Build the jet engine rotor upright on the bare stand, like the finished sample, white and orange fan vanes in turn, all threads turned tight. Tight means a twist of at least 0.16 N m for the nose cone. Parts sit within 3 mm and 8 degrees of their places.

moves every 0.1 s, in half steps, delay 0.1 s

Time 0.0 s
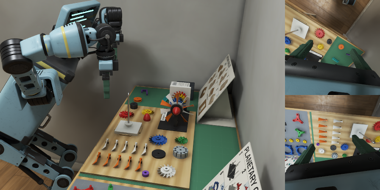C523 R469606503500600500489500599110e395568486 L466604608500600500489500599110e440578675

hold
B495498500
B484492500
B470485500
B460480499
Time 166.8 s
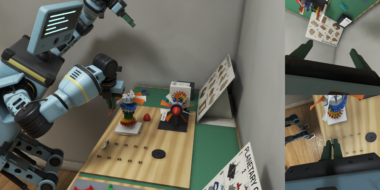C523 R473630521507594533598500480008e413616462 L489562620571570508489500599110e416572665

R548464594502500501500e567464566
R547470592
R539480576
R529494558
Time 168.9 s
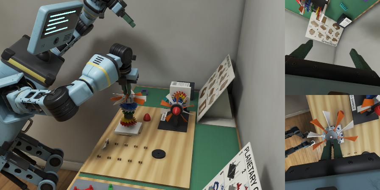C523 R486627546510594534597498477008e431609480 L489562620571570508489500599110e416572665

hold
hold
R500494496
R499488488
R497488483498500499500
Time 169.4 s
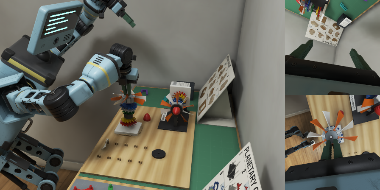C523 R486627546510594533597498477008e431609480 L489562620571570508489500599110e416572665

R495494479
R497498485
hold
hold
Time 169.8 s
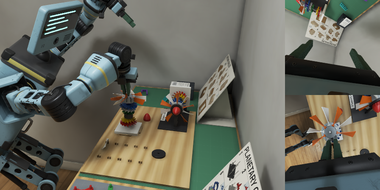C523 R486625542510594533597497477008e430609478 L489562620571570508489500599110e416572665

hold
R502504510
R503506517
R502506521
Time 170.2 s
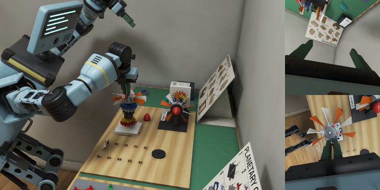C523 R486626544510594533597498477008e430609479 L489562620571570508489500599110e416572665

R502504519500498500500
R501502512
hold
hold
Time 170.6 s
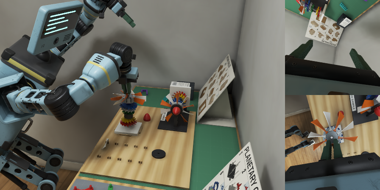C523 R486626547510594533597498478008e432609480 L489562620571570508489500599110e416572665

hold
R500504500
R500508500
R500510500
R500510500
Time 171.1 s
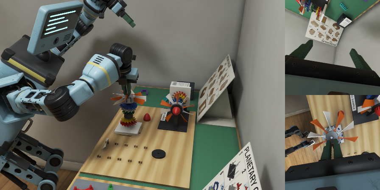C523 R486627547510594533597498478008e432609480 L489562620571570508489500599110e416572665

R500510500500502500500
R500508500500506500500
R499506502502516501500
R497506501502528501500
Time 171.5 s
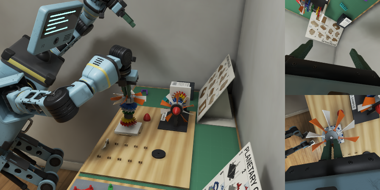C523 R486629547511594532597498474008e431610480 L489562620571570508489500599110e416572665

R496506503500534500500
R496504503500536500500
R495502504500536500500
R496502503500536500500
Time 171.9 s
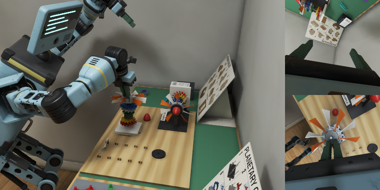C523 R485630547519594529587498451008e430610478 L489562620571570508489500599110e416572665

R495500504500536500500e496486500
R496500503500536500500
R496500503500532500500
R498500504500524500510
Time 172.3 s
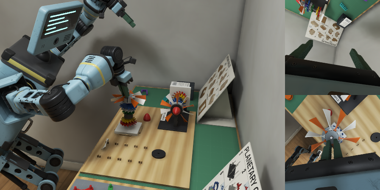C523 R484630548526594523571498430008e429608477 L489562621571570508489500599110e416572665

R499500502500514500509
hold
hold
hold
